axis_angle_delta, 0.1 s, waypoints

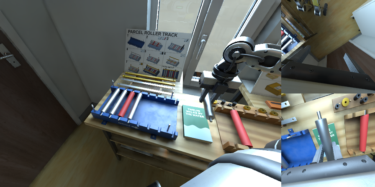R 284 -405 127, 0 0 -100, -64 -76 0, 27. L 360 329 340, 0 0 -100, 0 100 0, 110. Base. Head -23 44. Camera 116 -32 450, 67 -28 -69, -39 -92 0

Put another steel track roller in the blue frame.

right position: 5.4 8.7 0.0; rotation: 0.92 -0.37 -0.12 0.4; gripper: 0.0
left position: 0.0 -0.1 0.0
base: 0.0 0.0 0.0
head: 0.8 0.0
